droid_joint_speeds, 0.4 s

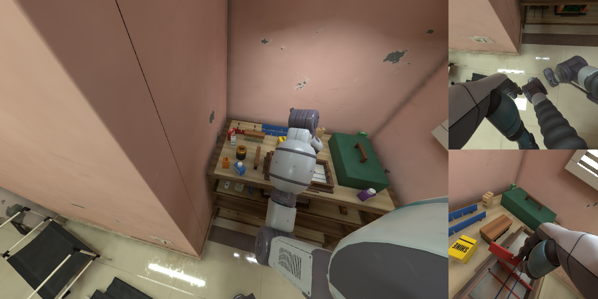R joints 35 -1 34 117 -40 -115 60, 494 -539 884, 13 13 -98, -39 -90 -17, 0, tips 22 49 152, 33 68 154, 10 67 154. L joints -23 15 -15 133 7 -101 24, 73 144 673, -78 -5 -63, -63 -3 78, 119, tips 21 14 152, 30 -130 154, 6 -130 154. Torso joints 509. Base. Camera 169 -28 1477, 62 -24 -75, -36 -93 0

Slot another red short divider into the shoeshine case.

[-0.06, -0.11, 0.21, 0.07, -0.05, 0.03, 0.18, 1.00, 0.000, 0.000, 0.000, 0.000, 0.000, 0.000, 0.000, 0.000, 0.000, 0.00, 0.00, 0.00, 0.00, 0.00, 0.00, 0.00, 0.00, 0.000, 0.000, 0.000, 0.000, 0.000, 0.000, 0.000, 0.000, 0.000, 0.000, 0.000, 0.000, 0.000]
